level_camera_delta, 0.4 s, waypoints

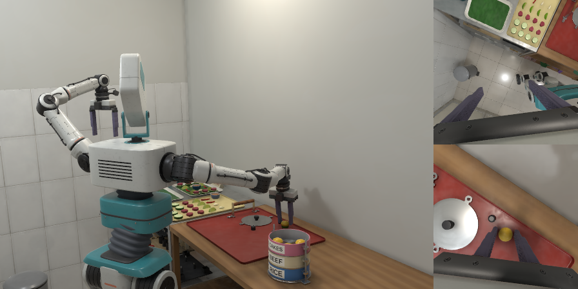R 308 713 1934, 9 99 12, 81 0 -59, 47. L -560 283 2067, 0 100 0, 87 0 -49, 128. Base. Camera 1568, -1 17 99, 100 3 0

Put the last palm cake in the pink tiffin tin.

R500505500499499500491 L501500500 B500500500
